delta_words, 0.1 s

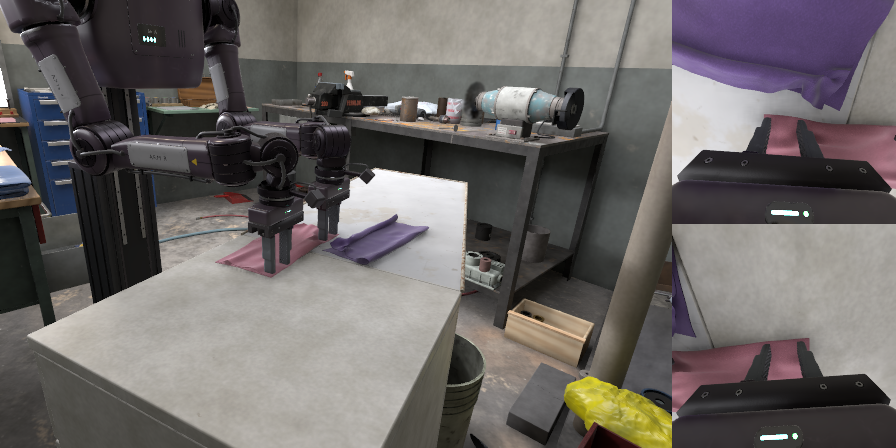R -98 346 726, 0 100 0, -48 0 -88, 37. L -4 346 898, 0 100 0, -48 0 -88, 36. Base. Camera 1160, 1 34 94, 100 -4 0

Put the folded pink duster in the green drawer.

R right 1 down 1 away 2 close 3 L left 1 down 1 near 1 tipaway 0 close 3
